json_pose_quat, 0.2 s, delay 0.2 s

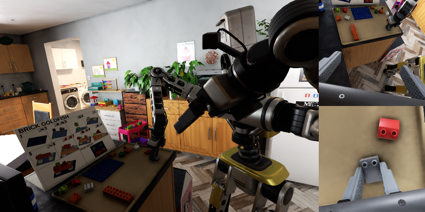R 334 -301 935, 12 -18 -98, -84 -55 0, 30. L 457 171 1294, 1 -74 -68, -100 -5 3, 110. Base. Camera 703 417 1413, -49 -84 -25, -85 52 -7
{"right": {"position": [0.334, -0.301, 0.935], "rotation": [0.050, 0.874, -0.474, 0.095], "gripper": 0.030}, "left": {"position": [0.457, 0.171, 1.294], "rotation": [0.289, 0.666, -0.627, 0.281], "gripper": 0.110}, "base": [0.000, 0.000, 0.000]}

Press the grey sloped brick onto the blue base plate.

{"right": {"position": [0.342, -0.306, 0.950], "rotation": [0.048, 0.887, -0.450, 0.096], "gripper": 0.000}}
